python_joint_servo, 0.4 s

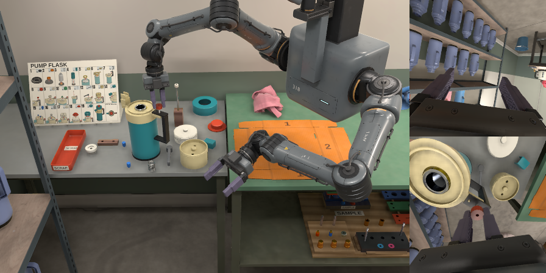R joints 130 -8 123 98 69 31 120, 487 -414 1011, 7 16 -99, -92 39 0, 25. L joints 70 27 -97 117 -13 -90 108, 537 20 924, 92 0 -39, 0 100 0, 94. Torso joints 336. Base. Camera 1207 895 1876, -48 -67 -57, -80 60 -3
right.servo_j([2.268, -0.140, 2.149, 1.715, 1.197, 0.540, 2.094])
right.gripper.move(0.025)
left.servo_j([1.224, 0.480, -1.684, 2.046, -0.219, -1.566, 1.890])
left.gripper.move(0.094)
torso.move(0.336)
base.move(0.000, 0.000, 0.000)

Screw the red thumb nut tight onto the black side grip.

right.servo_j([2.246, -0.138, 2.155, 1.719, 1.185, 0.515, 2.082])
right.gripper.move(0.024)
